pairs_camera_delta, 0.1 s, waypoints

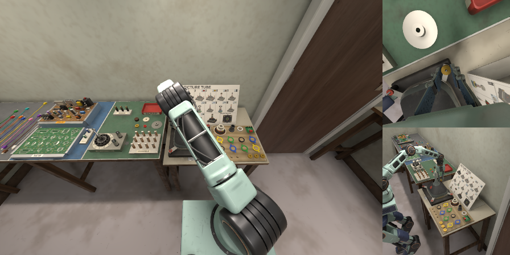R -134 -29 922, -1 66 75, 14 -74 65, 26. Base. Camera 752, 0 -66 -75

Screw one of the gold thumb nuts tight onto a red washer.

position x=-1 y=+0 z=-1 rotation rx=-0.1 ry=+9.2 rz=+9.9 grip=-9 | base forward=+0 left=+0 turn_left=+0.0
